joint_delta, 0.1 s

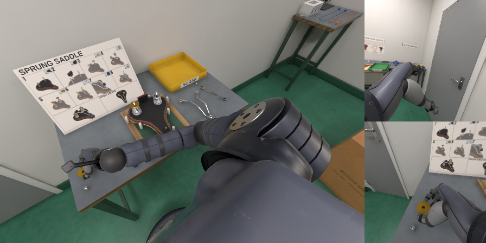R joints 28 24 -62 109 0 -64 101, 505 27 844, 19 59 -79, 95 -30 1, 21, tips 15 21 124, 16 71 126, 7 43 68, -10 41 60, -21 40 54. L joints 29 19 1 142 -23 -99 68, 503 359 1205, 86 7 -50, -17 -89 -42, 96, tips 15 12 123, 21 -106 124, 4 -106 125, -13 -107 122, -28 -104 102. Torso joints 714. Base. Head -50 53. Camera 97 -56 1417, 38 -46 -80, -77 -64 0

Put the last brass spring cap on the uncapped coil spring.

R501501500502503498499485t500505499i501495499m500500501r500500500l500500500 L500500500500500500500500 B500500500 E501500
